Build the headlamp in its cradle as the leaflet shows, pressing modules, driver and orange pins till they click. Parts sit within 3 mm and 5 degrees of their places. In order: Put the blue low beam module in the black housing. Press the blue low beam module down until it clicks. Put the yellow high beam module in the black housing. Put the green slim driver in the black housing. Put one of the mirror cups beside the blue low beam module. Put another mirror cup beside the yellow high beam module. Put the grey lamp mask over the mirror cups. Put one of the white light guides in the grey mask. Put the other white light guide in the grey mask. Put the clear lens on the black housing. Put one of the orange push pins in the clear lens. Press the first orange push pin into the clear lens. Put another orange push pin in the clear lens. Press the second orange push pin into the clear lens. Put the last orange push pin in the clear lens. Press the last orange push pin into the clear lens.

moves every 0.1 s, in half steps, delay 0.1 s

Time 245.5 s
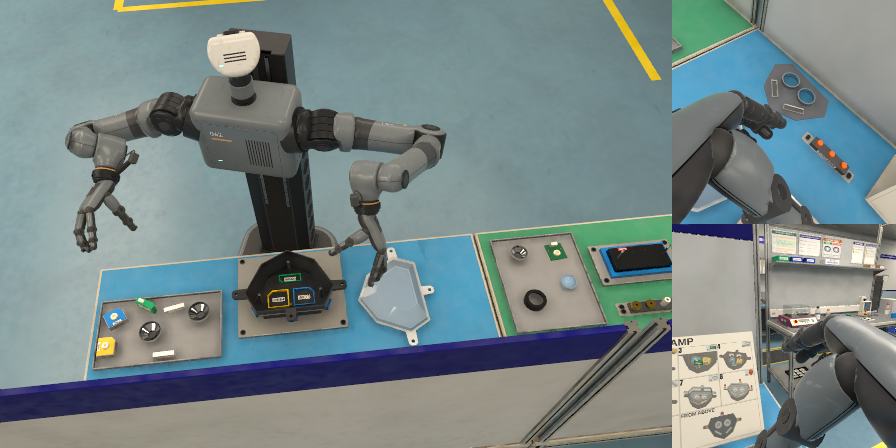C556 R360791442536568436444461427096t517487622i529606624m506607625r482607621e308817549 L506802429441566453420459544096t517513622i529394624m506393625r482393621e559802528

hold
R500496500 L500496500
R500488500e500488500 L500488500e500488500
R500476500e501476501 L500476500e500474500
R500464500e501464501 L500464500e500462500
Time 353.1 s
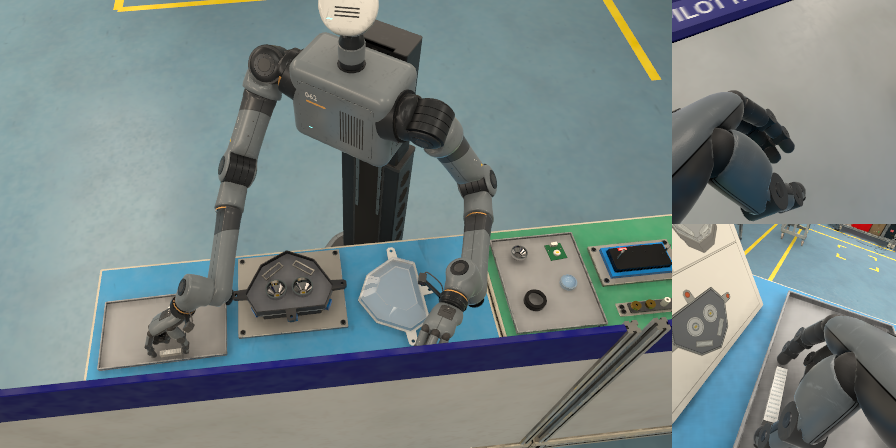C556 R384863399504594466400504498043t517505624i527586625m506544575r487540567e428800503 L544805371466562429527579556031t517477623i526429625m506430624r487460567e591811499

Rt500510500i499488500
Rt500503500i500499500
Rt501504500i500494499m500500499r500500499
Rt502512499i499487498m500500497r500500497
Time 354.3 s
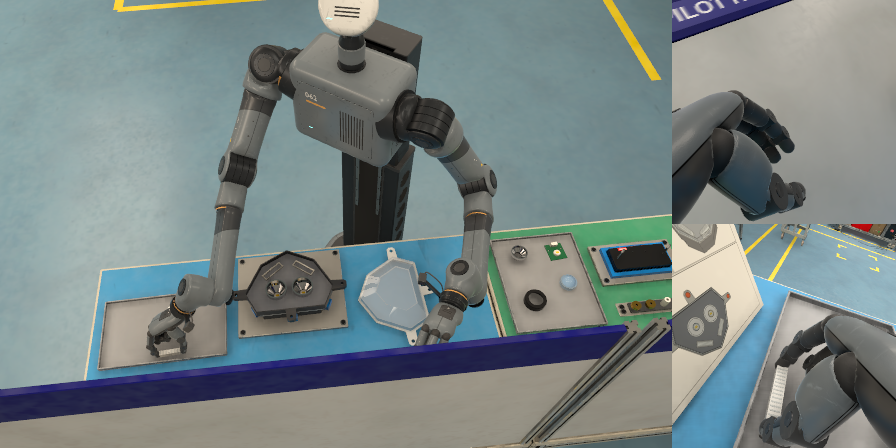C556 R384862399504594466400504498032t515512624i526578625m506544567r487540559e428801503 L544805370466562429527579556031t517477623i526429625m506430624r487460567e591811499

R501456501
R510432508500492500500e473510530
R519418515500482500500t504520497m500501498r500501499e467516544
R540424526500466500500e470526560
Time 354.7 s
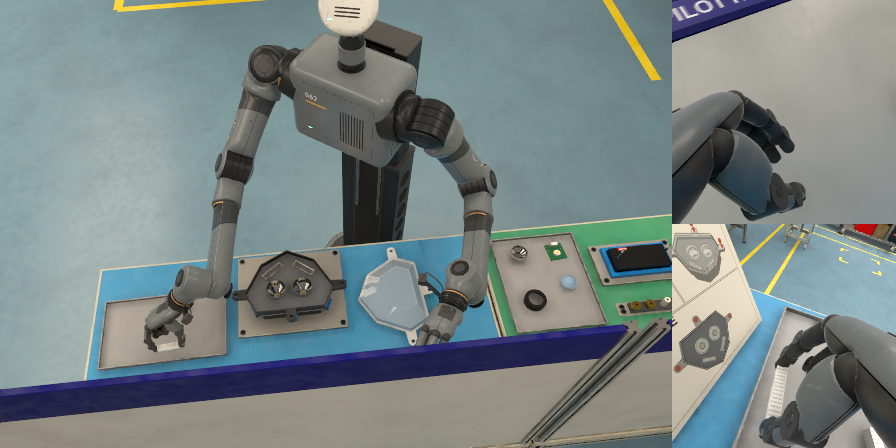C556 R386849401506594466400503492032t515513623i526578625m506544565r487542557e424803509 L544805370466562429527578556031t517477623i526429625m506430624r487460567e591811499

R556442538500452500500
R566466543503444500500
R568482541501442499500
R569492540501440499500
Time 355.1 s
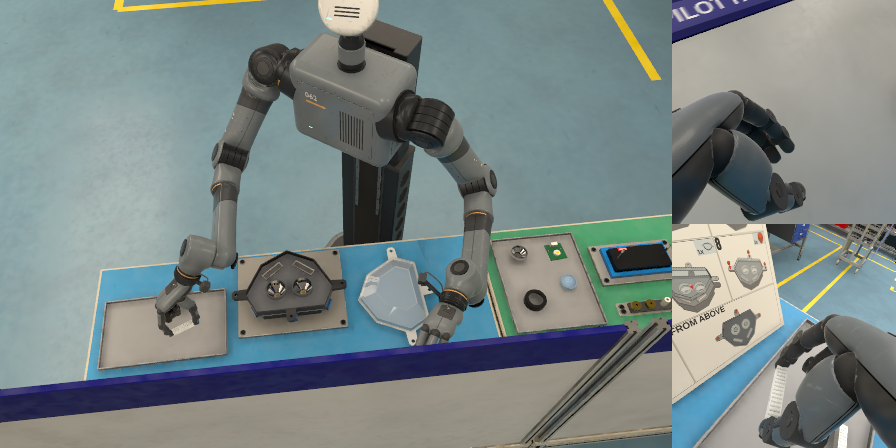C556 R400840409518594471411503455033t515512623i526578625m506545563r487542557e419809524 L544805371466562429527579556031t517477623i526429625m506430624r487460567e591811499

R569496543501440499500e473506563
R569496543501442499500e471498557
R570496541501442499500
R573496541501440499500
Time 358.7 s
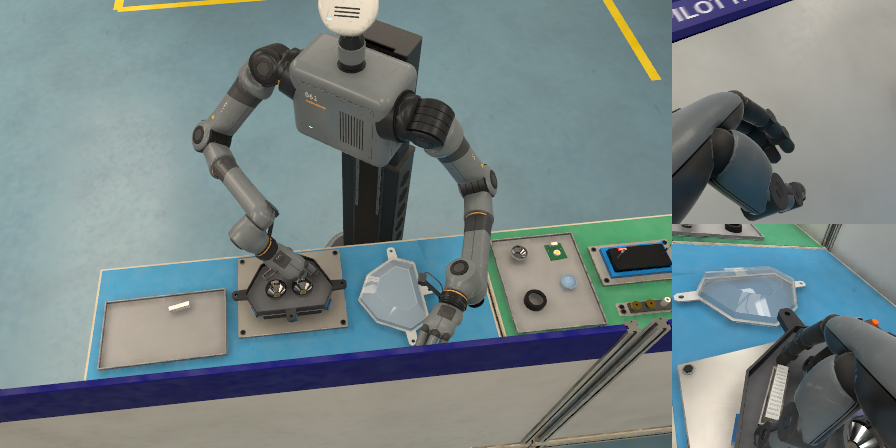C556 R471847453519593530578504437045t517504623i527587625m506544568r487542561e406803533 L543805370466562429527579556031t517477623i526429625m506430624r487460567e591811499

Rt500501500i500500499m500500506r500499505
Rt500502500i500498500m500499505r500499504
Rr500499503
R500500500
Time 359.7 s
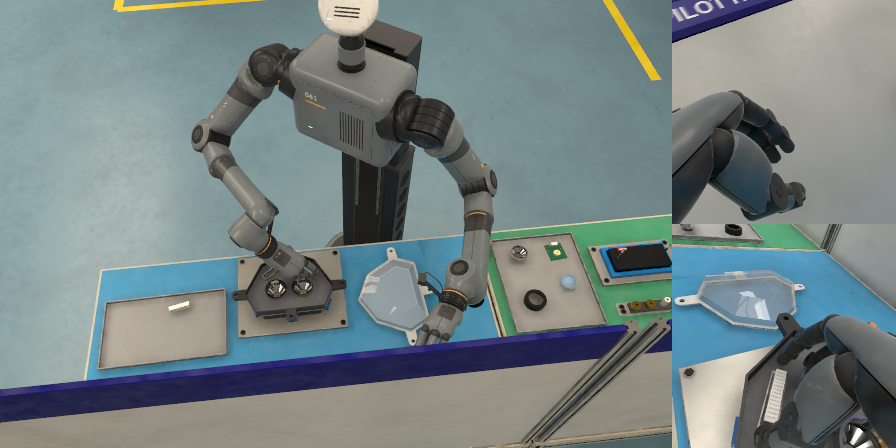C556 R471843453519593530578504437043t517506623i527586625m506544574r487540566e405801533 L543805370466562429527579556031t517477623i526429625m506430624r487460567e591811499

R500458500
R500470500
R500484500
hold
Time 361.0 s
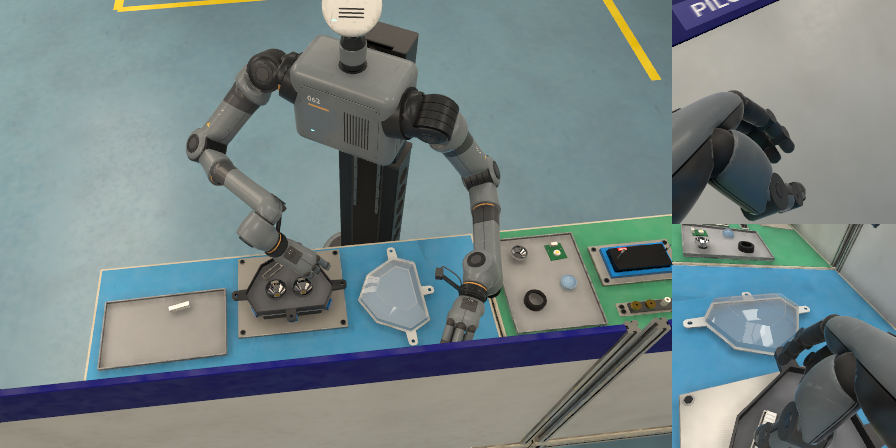C556 R483835449515593533585504448043t517506623i527586625m506544574r487540566e405800518 L565805376476562425520578559031t517477623i526429625m506430624r487460567e596811510

L501500501 B500500565
B500500571
B500500576
L503500500 B500500578
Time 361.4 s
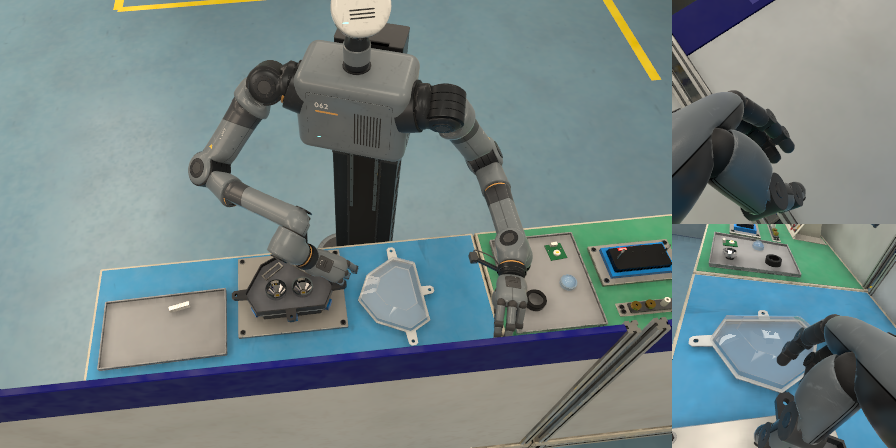C556 R502835444508593535594504467043t517506623i527586625m506544574r487540566e412800496 L598805391492562422507578562031t517477623i526429625m506430624r487460567e599811528

B500500580
B500500580
L499498501 B500500578
B500500574
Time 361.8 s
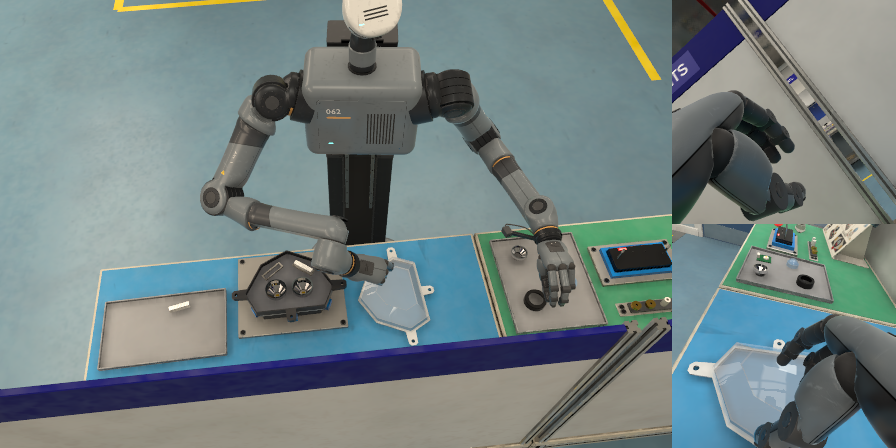C556 R525835445499593536599504490043t517506623i527586625m506544574r487540566e425800473 L631805416510562422492579561031t517477623i526429625m506430624r487460567e599811549

B500500569
B500500563
B500500555
L499500499 B500500546
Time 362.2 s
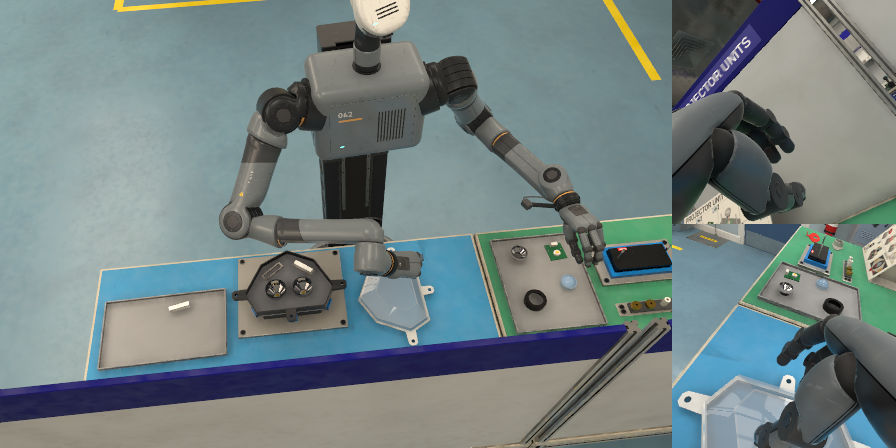C556 R542835449492593535599505510043t517506623i527586625m506544574r487540566e439800458 L652805441525562426480579559031t517477623i526429625m506430624r487460567e595811566

B500500537
B500500527
L497500497 B500500516
R499500499 B499500507
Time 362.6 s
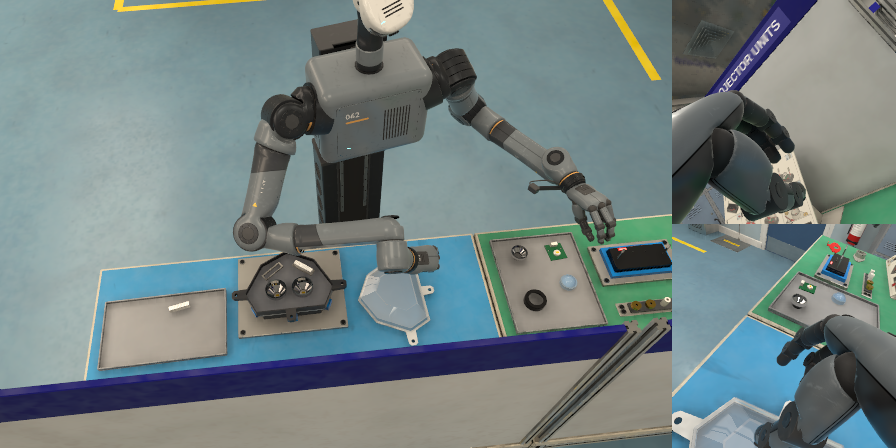C556 R550835452489593534598505518043t517506623i527586625m506544574r487540566e446800451 L660805453532562428475579557031t517477623i526429625m506430624r487460567e593811573

B491500506
B478500514
R497496506500500500500 B463499524
R497494514 L498492515497500500500 B452499532
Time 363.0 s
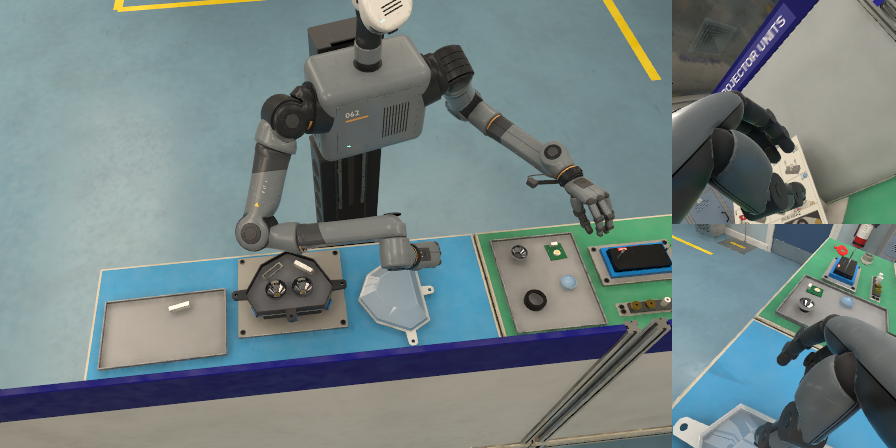C556 R550835460488593535597504522043t517506623i527586625m506544574r487540566e447800457 L660806466535562430473578556031t517477623i526429625m506430624r487460567e588811584

B445498537
R498498507 B442498539
L499500499 B443498537
B449498531
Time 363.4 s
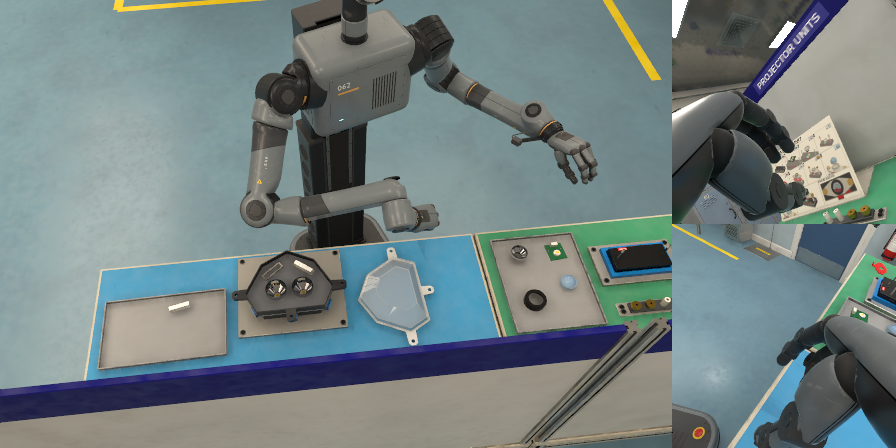C556 R550834490484593532594505533043t517506623i527586625m506544574r487540566e447800473 L658805508542561433467579552031t517477623i526429625m506430624r487460567e573812615

L499500496 B460499525
B472499517
R502502493 L502504490 B487500507
hold
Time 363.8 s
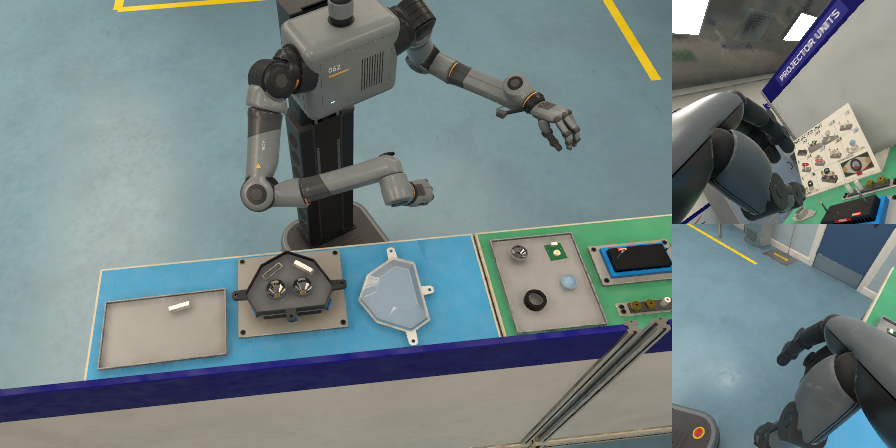C556 R547834505482593531592505539043t517506623i527586625m506544574r487540566e447800481 L654804530546561436464579549031t517477623i526429625m506430624r487460567e563812631

hold
hold
hold
hold
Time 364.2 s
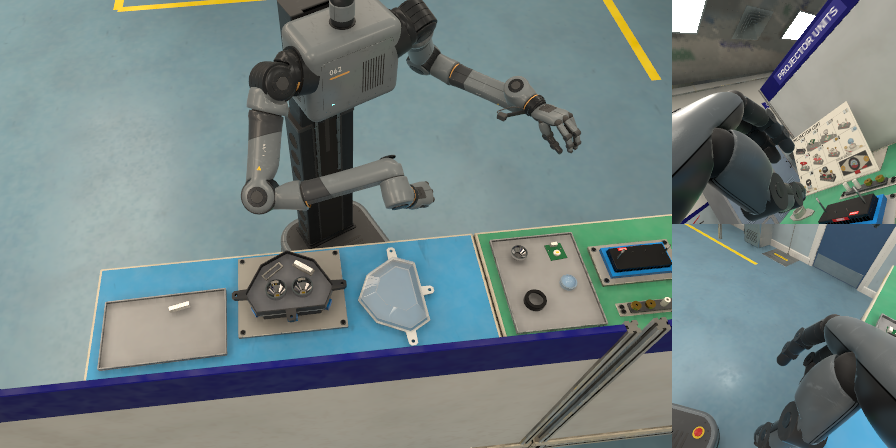C556 R548835503482593532592505538043t517506623i527586625m506544574r487540566e446800481 L655805527546562436464579550031t517477623i526429625m506430624r487460567e564812630

hold
hold
hold
hold
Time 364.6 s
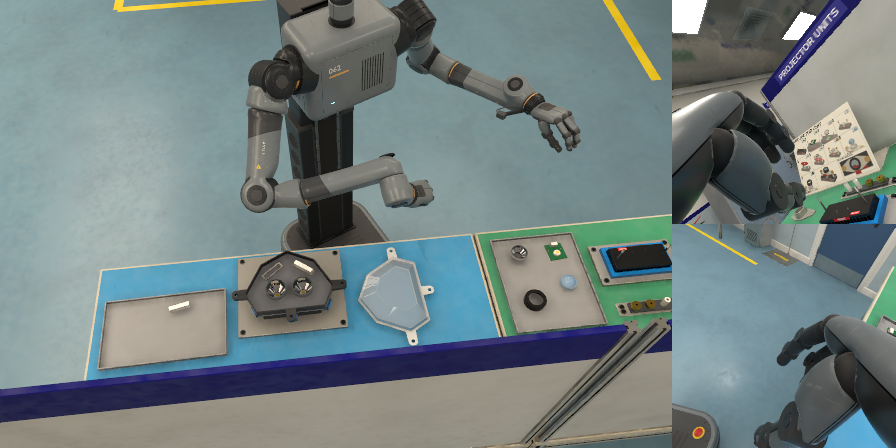C556 R548835503482593532592505538043t517506623i527586625m506544574r487540566e446800481 L655805527546562436464579550031t517477623i526429625m506430624r487460567e564812630

R478500493496500498500t500499500i500501500
R453500484494502497500
R426502470490502495500
R410502461487502495500t500499500i500501500
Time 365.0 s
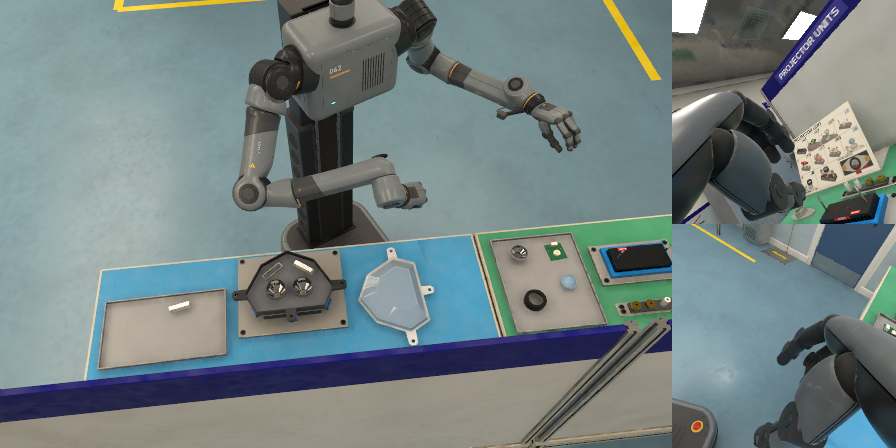C556 R539835500485595528593504538044t517505623i527587625m506544574r487540566e436798482 L655805528546562436464579550031t517477623i526429625m506430624r487460567e564812630

R401502457486504494500
R401502457486504494500
R400502459486502494500
R400502459487502495500
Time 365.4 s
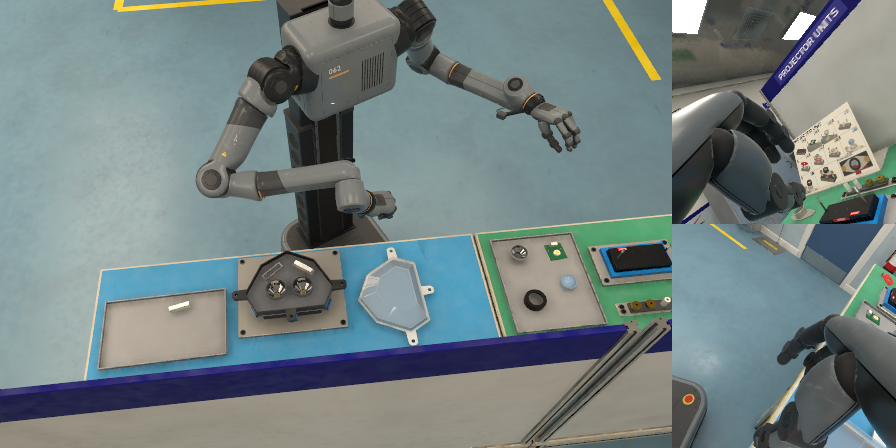C556 R517835490491598517594503535044t517505623i527588625m506544574r487540566e413788489 L655805527546562436464579550031t517477623i526429625m506430624r487460567e564812630

R399504457486502497500
R399504457486504497500
R399504457486504494500
R400502459486502494500e439420555
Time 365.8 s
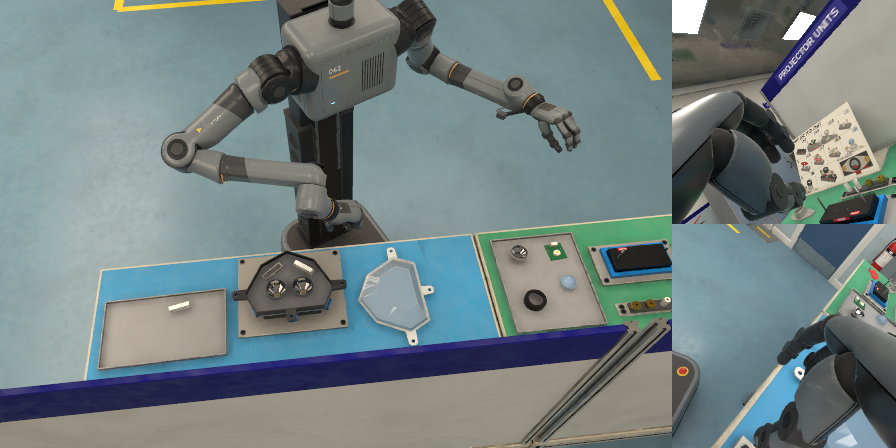C556 R495836480496600507595502532044t517505623i527588625m506544574r487540566e394771499 L655805527546562436464579550031t517477623i526429625m506430624r487460567e564812630

R400502459486502497500e451436562
R399504457486504497500
R399506457486504494500
R399504457486504494500
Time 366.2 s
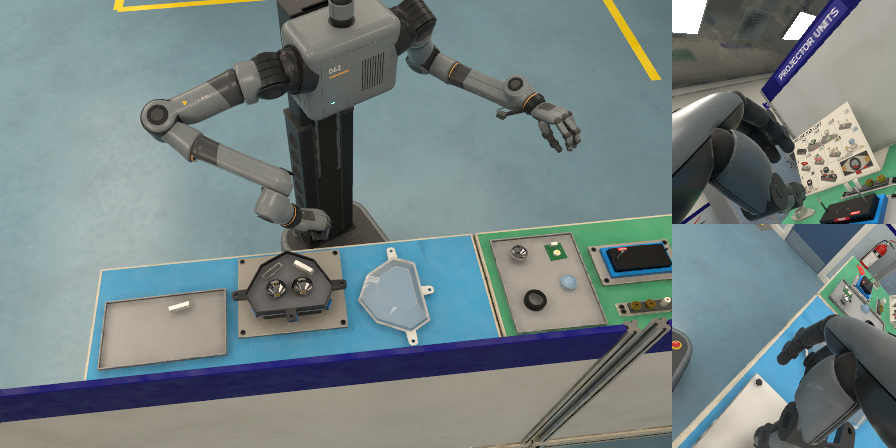C556 R474836471501600496595500530044t517505623i527588625m506544574r487540566e385761514 L655805527546562436464579550031t517477623i526429625m506430624r487460567e564812630

R397504456487504495500
R397504456486502497500
R399506457486502497500
R397506459487504495500e497516547
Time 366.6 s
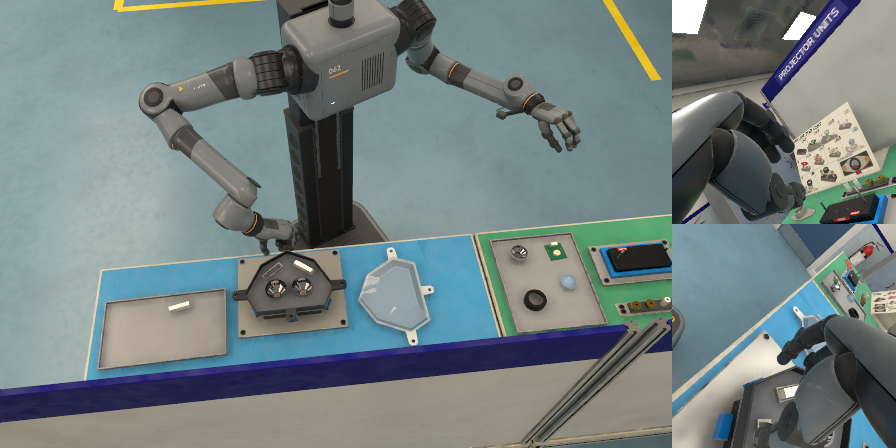C556 R452837461505599485596499528044t517505623i527588625m506544574r487540566e382764529 L655805527546562436464579550031t517477623i526429625m506430624r487460567e564812630

R397506459487504495500e500518538
R399504457486504494500e503522530
R400504459486504494500e505522520
R400504459486504494500e505520509
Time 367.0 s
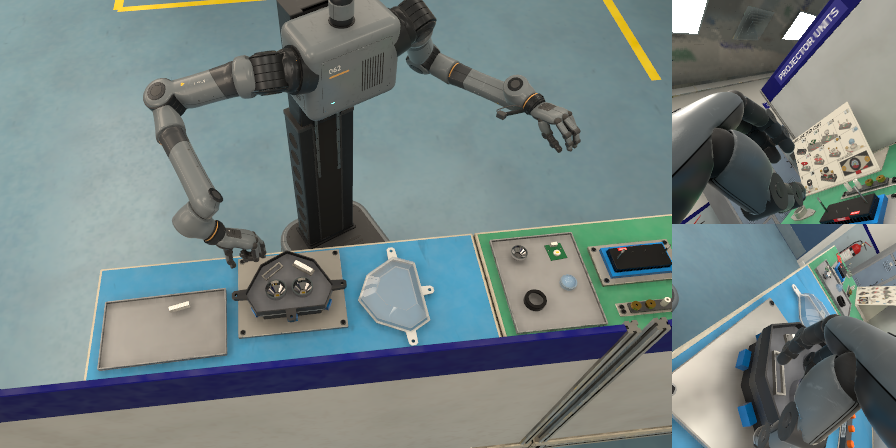C556 R430837451510596474597497526044t517505623i527588625m506544574r487540566e382769536 L655805527546562436464579550031t517477623i526429625m506430624r487460567e564812630

R400504456486504494500e506520497
R401506457487504495500e506520489
R401504457486504497500e508520482
R399504457485504495500e508520471
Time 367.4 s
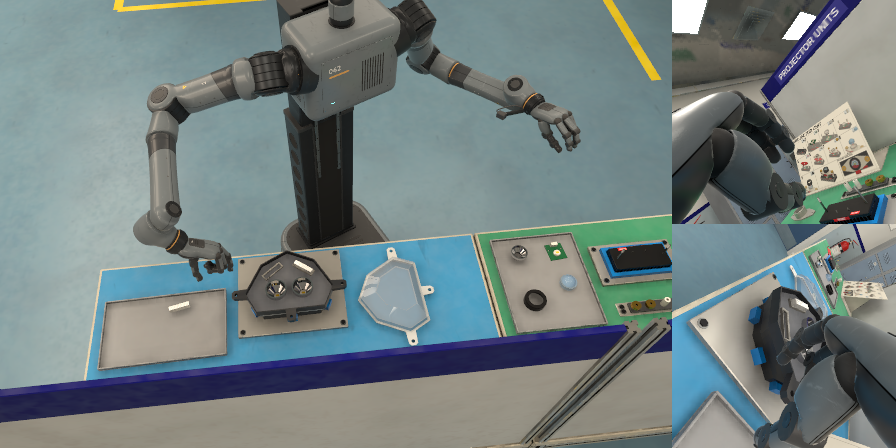C556 R408838441513592464597495523044t517505623i527588625m506544574r487540566e384773534 L655805527546562436464579550031t517477623i526429625m506430624r487460567e564812630

R400512459486504494500e512522462
R407524460487502495500e516524453
R428550468489502497500e519528447
R453572478493502498500
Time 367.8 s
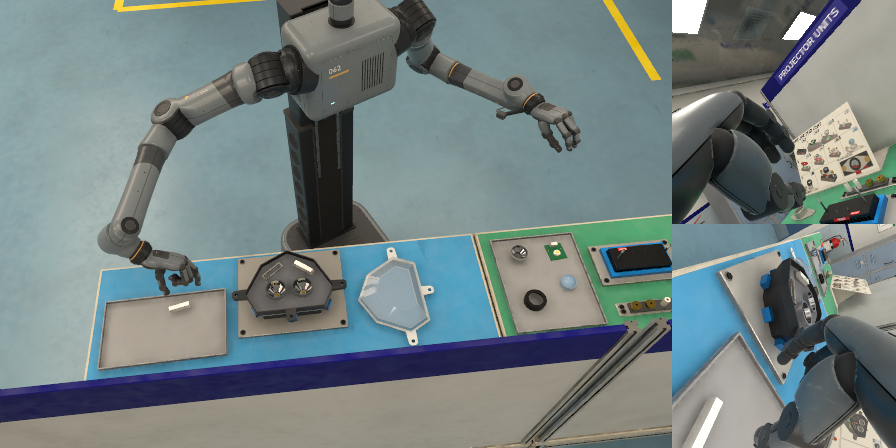C556 R388844433517588455597492522044t517505623i527588625m506544574r487540566e387779524 L655805527546562436464579550031t517477623i526429625m506430624r487460567e564812631

R476568489
R494550497
R501528501
hold
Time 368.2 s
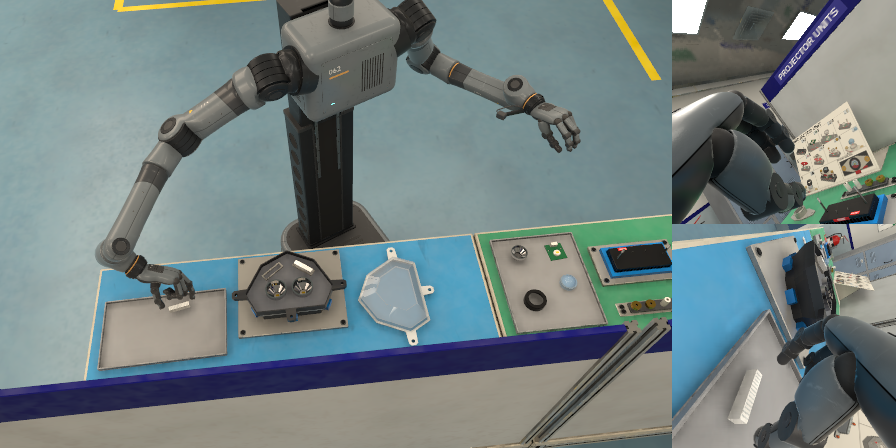C556 R385855431517587454597492522044t517505623i527588625m506544574r487540566e391784518 L655805527546562436464579550031t517477623i526429625m506430624r487460567e564812631

hold
hold
hold
hold
R500514497
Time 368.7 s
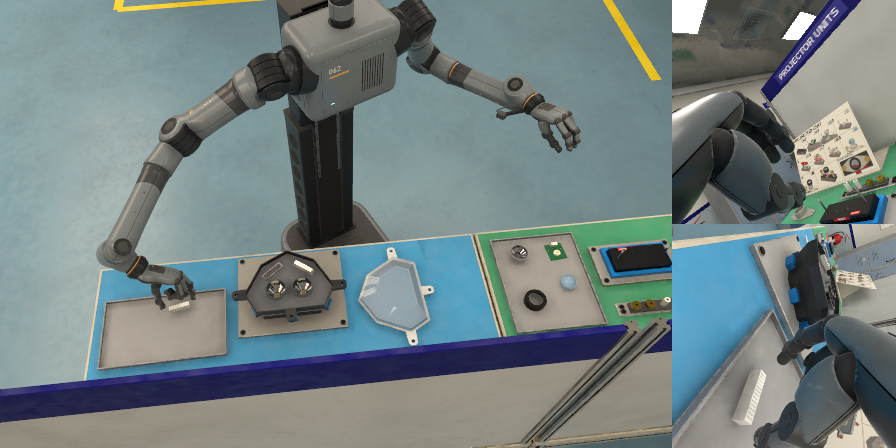C556 R385855431517587454597493522044t517505623i527588625m506544574r487540566e391784518 L655805527546562436464579550031t517477623i526429625m506430624r487460567e564812631

R500526497499502501500
R501532499
R500528500
R500516500
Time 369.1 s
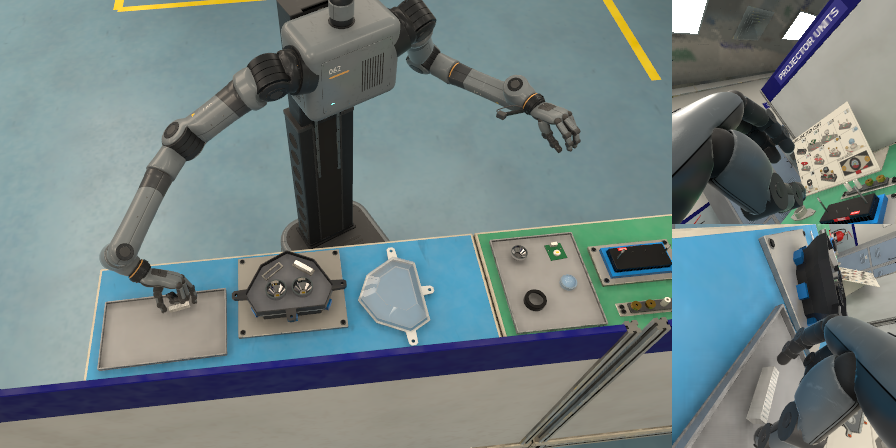C556 R385861431516587453598494521044t517505623i527588625m506544574r487540566e393786516 L655805527546562436464579550031t517477623i526429625m506430624r487460567e564812631

hold
hold
Rt500502500i500497500
R500500500t500508500i499492500
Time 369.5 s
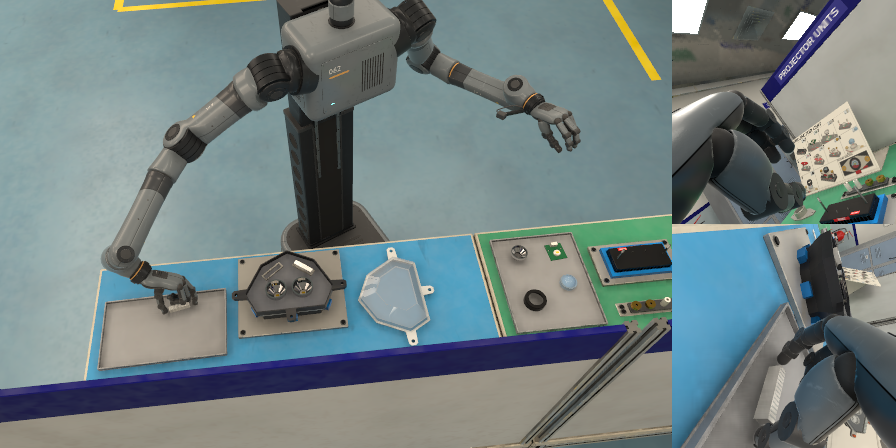C556 R385861431516587453598494521044t517505623i527587625m506544574r487540566e394787516 L655805527546562436464579550031t517477623i526429625m506430624r487460567e564812631

Rt500512500i499488500
Rt500511500i499488500
Rt500499500i500499500
Rt501504500i500494499m500500499r500500499
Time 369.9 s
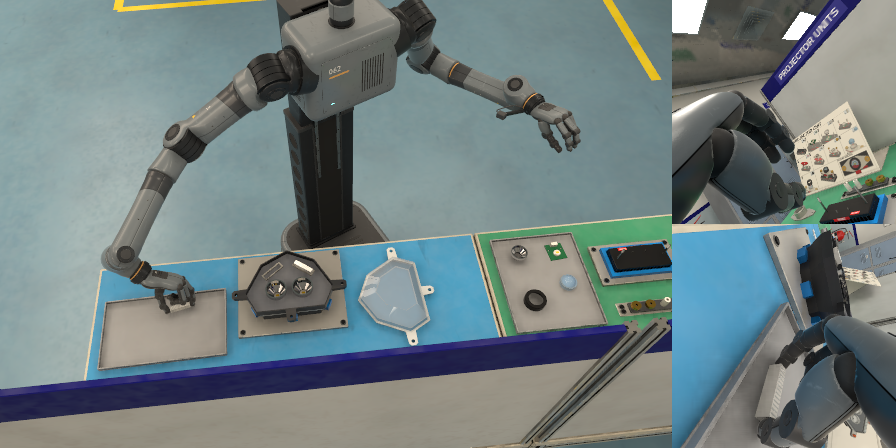C556 R385862431516587453598494521034t516511624i527580625m506544574r487540566e394787516 L655805527546562436464579550031t517477623i526429625m506430624r487460567e564812631

Rt502513499i499486498m500500497r500500497
Rt502520498i499481497
Rm500500497r500500497
Rt502522497i498480496m500500497r500500497
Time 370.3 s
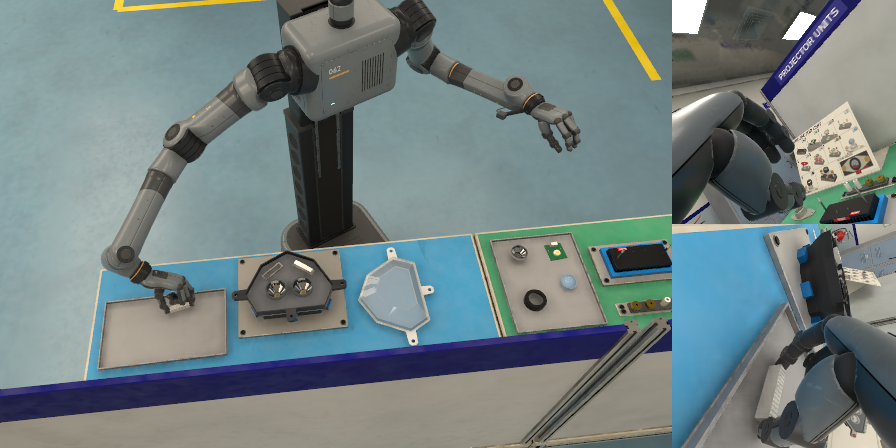C556 R385862431516587453598494521032t516512624i526578625m506544571r487540563e394787515 L655805527546562436464579550031t517477623i526429625m506430624r487460567e564812631

Rm500500497
Rm500500497r500500497
Rt504521497m500500497r500500497
R500498500
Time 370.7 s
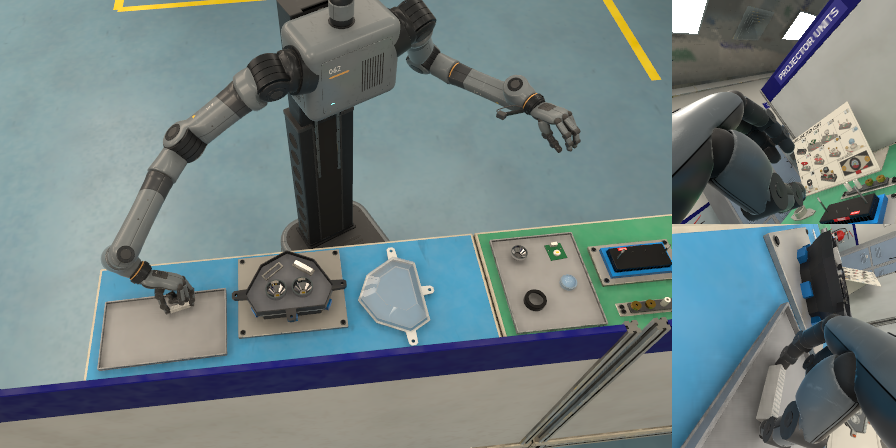C556 R385862431516587453598494521032t515512623i526578625m506544568r487540560e394787515 L655805527546562436464579550031t517477623i526429625m506430624r487460567e564812631

R501480501m500500497r500501498
R506460503
R524444508500494500500e477474534
R543438515500490500500t504521497m500501498r500501499e474470540
